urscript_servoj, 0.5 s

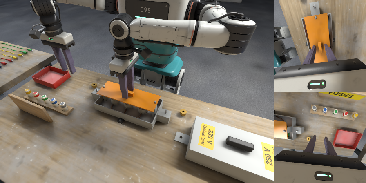R joints 109 54 -100 108 -78 92 -129, 435 -251 130, 0 0 -100, 5 -100 0, 37. L joints 97 22 -90 100 -83 91 -9, 423 49 100, 0 0 -100, 100 4 0, 40. Torso joints 340. Base. Camera 807 294 521, -65 -34 -68, -45 89 -2
servoj([1.9035, 0.9379, -1.7481, 1.8832, -1.3603, 1.5976, -2.2573]) # right
rq_move(180) # right
servoj([1.6919, 0.3813, -1.5740, 1.7480, -1.4544, 1.5954, -0.1603]) # left
rq_move(176) # left
set_torso([0.340])
set_base([0.000, 0.000, 0.0000])

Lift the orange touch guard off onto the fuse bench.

servoj([1.6890, 0.3808, -1.5762, 1.7490, -1.4580, 1.5926, -0.1587]) # left
rq_move(255) # left
set_base([0.000, 0.000, 0.0004])
